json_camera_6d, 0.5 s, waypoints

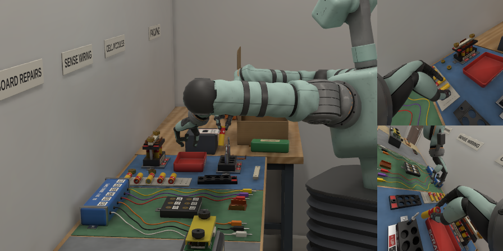R 112 4 2069, -8 100 -4, -82 -9 -57, 7, tips 13 25 104, 14 51 105, 5 38 52. L -1 57 1948, 16 79 59, 96 1 -27, 16, tips 12 -20 104, 13 -59 105, 5 -36 60. Base. Camera 588, -2 -98 -21
{"right": {"position": [0.112, 0.004, 2.069], "rotation": [0.569, 0.018, -0.822, -0.818, -0.089, -0.568], "gripper": 0.007, "thumb": [0.013, 0.025, 0.104], "index": [0.014, 0.051, 0.105], "middle": [0.005, 0.038, 0.052]}, "left": {"position": [-0.001, 0.057, 1.948], "rotation": [0.214, -0.611, 0.762, 0.964, 0.007, -0.266], "gripper": 0.016, "thumb": [0.012, -0.020, 0.104], "index": [0.013, -0.059, 0.105], "middle": [0.005, -0.036, 0.060]}, "base": [0.000, 0.000, 0.000]}

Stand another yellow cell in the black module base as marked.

{"right": {"position": [0.114, 0.050, 2.079], "rotation": [0.548, 0.156, -0.822, -0.836, 0.130, -0.533], "gripper": 0.000, "thumb": [0.014, 0.036, 0.101], "index": [0.015, 0.041, 0.101], "middle": [0.005, 0.038, 0.052]}, "left": {"position": [-0.049, 0.118, 1.942], "rotation": [0.125, -0.227, 0.966, 0.992, 0.009, -0.127], "gripper": 0.015, "thumb": [0.012, -0.019, 0.104], "index": [0.013, -0.059, 0.106], "middle": [0.005, -0.036, 0.063]}, "base": [0.000, 0.000, 0.000]}
